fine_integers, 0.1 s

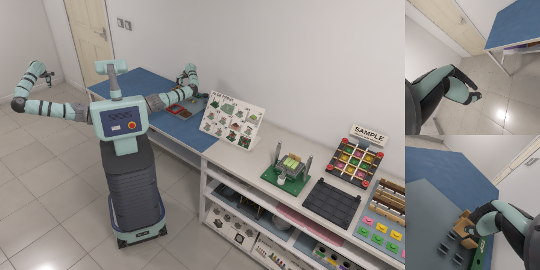R 532 -538 126, -5 9 -99, 87 50 0, 3, tips 13 33 104, 19 49 105, 5 48 105. L 455 398 314, 0 0 -100, -100 9 0, 1, tips 13 -29 104, 13 -49 105, 6 -37 62. Base. Camera -1514 64 1240, 74 -30 -61, -35 -94 3
53187,-53800,12590,-15273,-26402,-712,294,1252,3304,10438,1935,4901,10501,492,4814,10526,45453,39806,31358,-21200,23181,29,107,1270,-2933,10419,1336,-4920,10515,553,-3682,6217,0,0,0

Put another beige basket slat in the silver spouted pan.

51790,-53802,17450,-15259,-26391,-712,0,1440,4914,9797,1814,4145,10236,458,4018,10143,45386,39822,31396,-21199,23183,1,96,1283,-2927,10418,1303,-4878,10517,552,-3683,6229,9,7,1
